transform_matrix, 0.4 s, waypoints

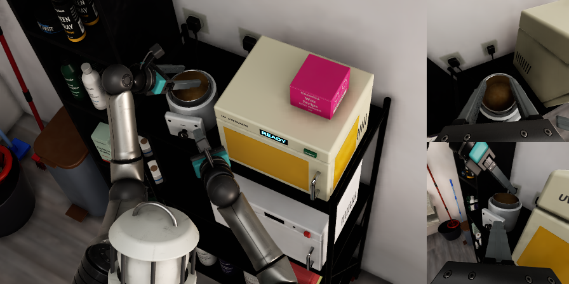R 426 354 124, 44 83 -35, 88 -47 0, 0. L 518 472 168, 76 -9 -65, -12 -99 0, 53. Camera -64 -382 1445, 32 44 -84, 68 -72 -12
right matrix: 0.161 0.884 0.438 0.426 0.312 -0.467 0.828 0.354 0.936 0.003 -0.351 0.124; gripper: 0.000
left matrix: 0.642 -0.118 0.758 0.518 -0.077 -0.993 -0.089 0.472 0.763 -0.002 -0.646 0.168; gripper: 0.053

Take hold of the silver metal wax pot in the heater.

right matrix: 0.161 0.884 0.438 0.426 0.312 -0.467 0.827 0.354 0.936 0.003 -0.351 0.124
left matrix: 0.642 -0.118 0.758 0.521 -0.077 -0.993 -0.089 0.473 0.763 -0.002 -0.646 0.152; gripper: 0.056
